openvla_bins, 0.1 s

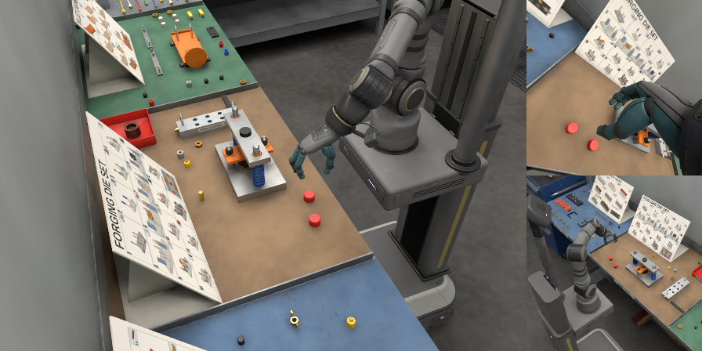R 109 -10 964, 6 72 69, -99 10 -3, 42, tips 13 12 105, 20 66 105, 5 67 105. Base. Camera 825, -5 -73 -69

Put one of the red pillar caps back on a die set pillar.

129 141 140 128 128 128 132 128 128 128 128 128 128 128 128 128 128 128 128
